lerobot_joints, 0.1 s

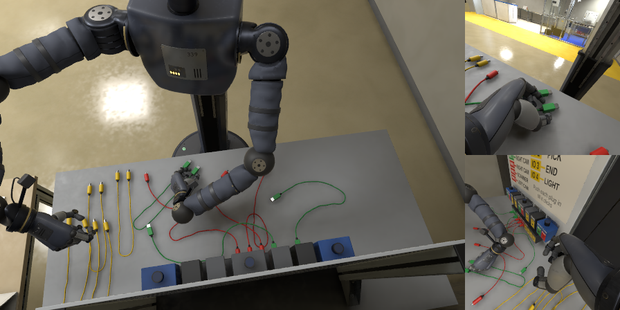R joints 95 48 -104 73 140 -63 -34, 571 -204 295, -38 28 -88, 60 80 0, 14, tips 17 26 106, 18 68 107, 6 43 74, -10 40 66, -22 40 59. L joints 49 7 -92 57 -69 88 122, 292 -1 13, -64 36 -68, 49 87 0, 14, tips 16 -26 124, 16 -67 125, 6 -44 74, -10 -40 66, -21 -39 60. Torso joints 852. Base. Camera 681 199 1108, -41 -4 -91, -12 99 1
{"right_j1.pos": 94.6, "right_j2.pos": 48.1, "right_j3.pos": -103.5, "right_j4.pos": 73.2, "right_j5.pos": 139.7, "right_j6.pos": -63.4, "right_j7.pos": -33.6, "right_grip.pos": 15, "right_thumb_x.pos": 17.0, "right_thumb_y.pos": 26.1, "right_thumb_z.pos": 106.4, "right_index_x.pos": 17.6, "right_index_y.pos": 67.7, "right_index_z.pos": 107.5, "right_middle_x.pos": 5.8, "right_middle_y.pos": 43.3, "right_middle_z.pos": 74.1, "right_ring_x.pos": -9.9, "right_ring_y.pos": 40.1, "right_ring_z.pos": 66.0, "right_little_x.pos": -21.6, "right_little_y.pos": 39.5, "right_little_z.pos": 59.3, "left_j1.pos": 49.5, "left_j2.pos": 6.6, "left_j3.pos": -91.7, "left_j4.pos": 57.5, "left_j5.pos": -68.6, "left_j6.pos": 87.6, "left_j7.pos": 121.9, "left_grip.pos": 15, "left_thumb_x.pos": 15.9, "left_thumb_y.pos": -26.0, "left_thumb_z.pos": 124.0, "left_index_x.pos": 15.6, "left_index_y.pos": -66.7, "left_index_z.pos": 125.5, "left_middle_x.pos": 5.8, "left_middle_y.pos": -43.9, "left_middle_z.pos": 73.9, "left_ring_x.pos": -9.9, "left_ring_y.pos": -40.2, "left_ring_z.pos": 66.4, "left_little_x.pos": -20.9, "left_little_y.pos": -39.2, "left_little_z.pos": 59.6, "t1.pos": 852.0, "forward.pos": 0.0, "left.pos": 0.0, "turn_left.pos": 0.0}

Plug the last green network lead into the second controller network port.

{"right_j1.pos": 94.5, "right_j2.pos": 48.0, "right_j3.pos": -103.5, "right_j4.pos": 73.0, "right_j5.pos": 139.8, "right_j6.pos": -63.5, "right_j7.pos": -33.6, "right_grip.pos": 15, "right_thumb_x.pos": 17.0, "right_thumb_y.pos": 25.9, "right_thumb_z.pos": 106.2, "right_index_x.pos": 17.0, "right_index_y.pos": 68.3, "right_index_z.pos": 107.1, "right_middle_x.pos": 5.7, "right_middle_y.pos": 43.4, "right_middle_z.pos": 74.3, "right_ring_x.pos": -9.9, "right_ring_y.pos": 40.4, "right_ring_z.pos": 66.0, "right_little_x.pos": -21.4, "right_little_y.pos": 39.5, "right_little_z.pos": 59.0, "left_j1.pos": 49.5, "left_j2.pos": 6.6, "left_j3.pos": -91.7, "left_j4.pos": 57.4, "left_j5.pos": -68.7, "left_j6.pos": 87.5, "left_j7.pos": 121.9, "left_grip.pos": 12, "left_thumb_x.pos": 14.9, "left_thumb_y.pos": -29.0, "left_thumb_z.pos": 124.0, "left_index_x.pos": 15.6, "left_index_y.pos": -62.7, "left_index_z.pos": 125.5, "left_middle_x.pos": 5.7, "left_middle_y.pos": -44.0, "left_middle_z.pos": 74.0, "left_ring_x.pos": -10.0, "left_ring_y.pos": -40.0, "left_ring_z.pos": 66.8, "left_little_x.pos": -20.5, "left_little_y.pos": -39.2, "left_little_z.pos": 59.6, "t1.pos": 851.8, "forward.pos": 0.0, "left.pos": 0.0, "turn_left.pos": 0.0}
